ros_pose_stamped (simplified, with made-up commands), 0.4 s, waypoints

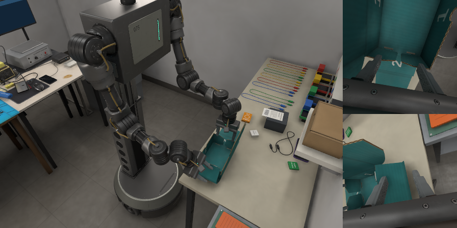R 536 -162 105, 52 33 -79, 3 -93 -38, 53. L 510 113 84, 1 -1 -100, -100 -3 -1, 76. Base. Camera 729 -713 997, -42 61 -68, 84 55 -2
right_pose: {position: {x: 0.5357, y: -0.1619, z: 0.1055}, orientation: {x: -0.944, y: 0.038, z: -0.268, w: 0.188}}
right_gripper: {position: 0.0527}
left_pose: {position: {x: 0.5100, y: 0.1125, z: 0.0837}, orientation: {x: -0.717, y: 0.697, z: -0.007, w: 0.002}}
left_gripper: {position: 0.0755}
base: {forward: 0.0000, left: 0.0000, turn_left: 0.000}

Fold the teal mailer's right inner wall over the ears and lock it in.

right_pose: {position: {x: 0.5446, y: -0.1007, z: 0.0839}, orientation: {x: -0.938, y: 0.042, z: -0.293, w: 0.182}}
right_gripper: {position: 0.0547}
left_pose: {position: {x: 0.5075, y: 0.1137, z: 0.0706}, orientation: {x: -0.717, y: 0.697, z: -0.007, w: 0.002}}
left_gripper: {position: 0.0761}
